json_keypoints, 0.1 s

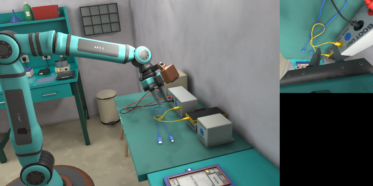R 696 -82 93, 28 -40 -87, 83 56 1, 38. Camera 430 -987 529, 17 91 -38, 97 -22 -10
{"arm": {"points": [662.7, -34.5, 197.8, 672.2, -98.6, 92.8, 719.9, -66.3, 93.2]}}

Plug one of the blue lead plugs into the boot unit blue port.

{"arm": {"points": [667.7, -101.5, 197.8, 656.3, -164.9, 92.3, 713.2, -147.2, 92.3]}}
